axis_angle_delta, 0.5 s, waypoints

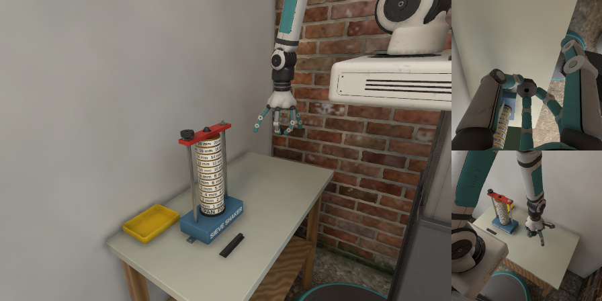R 407 -97 253, 1 -1 -100, -70 72 -1, 30, tips 0 -23 146, 89 -29 145, 13 19 146, -14 19 146, -89 -29 145. Base. Camera 20 763 543, 56 -74 -37, -81 -59 -4

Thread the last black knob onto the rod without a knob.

position: 3.5 9.5 7.3; rotation: 0.02 0.02 1.00 18.8; gripper: 1.6; thumb: 0.0 1.2 -0.7; index: 0.0 0.0 0.0; middle: -0.7 -1.0 -0.6; ring: 0.7 -0.9 -0.6; little: 0.0 0.0 0.0
base: 0.0 0.0 0.0
